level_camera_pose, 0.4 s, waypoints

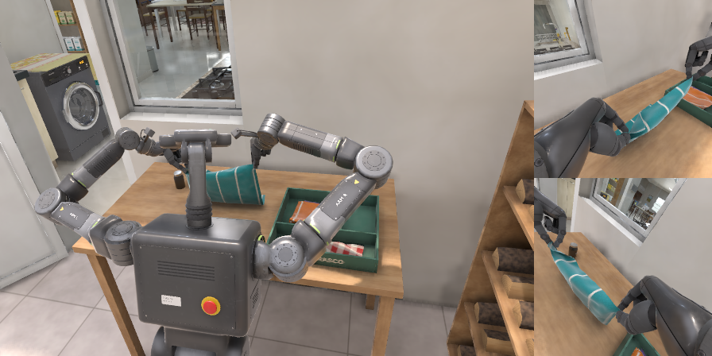R -81 631 1092, -18 98 6, -17 -9 98, 0, tips 14 42 123, 17 53 125, 7 45 63, -10 43 56, -22 42 51. L -339 663 1148, 50 83 -25, -52 6 -85, 0, tips 15 -42 123, 17 -53 124, 7 -45 63, -10 -43 56, -22 -42 51. Base. Camera 1605, -3 53 85, 100 6 0
R480658523482598506483491598000t500500500i500500500m500500500r500500500l500500500 L415666537550583475448506415000t500500500i500500500m500500500r500500500l500500500 B500500500

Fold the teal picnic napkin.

R478667514483598500475495597000t502510496i502488495l501499501 L414675528548584473447503416000t502491497i502509496r500500499
